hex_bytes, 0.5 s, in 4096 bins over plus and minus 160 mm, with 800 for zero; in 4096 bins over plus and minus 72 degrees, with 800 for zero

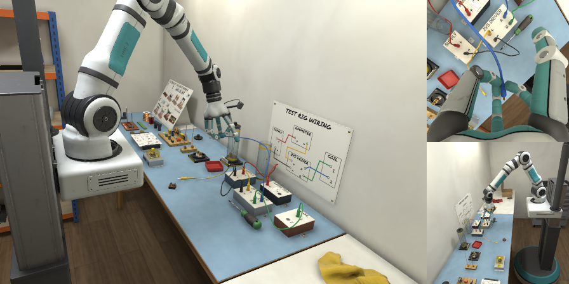R 60 412 1104, 25 95 -18, -92 18 -35, 5, tips 0 -2 132, 89 -29 145, 13 16 130, -7 5 131, -89 -29 145. Base. Camera 665, 2 36 93, 100 -7 0

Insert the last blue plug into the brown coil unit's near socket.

A21294873887915979FE3800800800800800800800800800800800800800800800800800800
